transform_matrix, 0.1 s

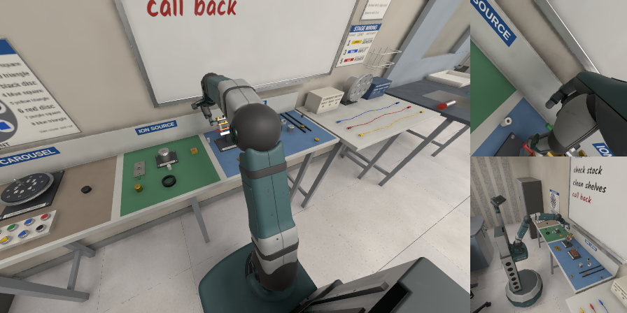R 694 -66 151, 0 -11 -99, 100 2 0, 33, tips 15 14 125, 16 80 126, 6 43 74. Base. Head -27 44. Camera 13 136 566, 64 -33 -69, -46 -89 0
matrix: -0.022 1.000 0.004 0.694 0.994 0.023 -0.108 -0.066 -0.108 0.001 -0.994 0.151; gripper: 0.033; thumb: 0.015 0.014 0.125; index: 0.016 0.080 0.126; middle: 0.006 0.043 0.074
base: 0.000 0.000 0.000
head: -0.475 0.765

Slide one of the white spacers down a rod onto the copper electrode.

matrix: -0.065 0.998 0.011 0.710 0.990 0.066 -0.123 -0.054 -0.124 0.003 -0.992 0.103; gripper: 0.034; thumb: 0.015 0.013 0.125; index: 0.015 0.080 0.126
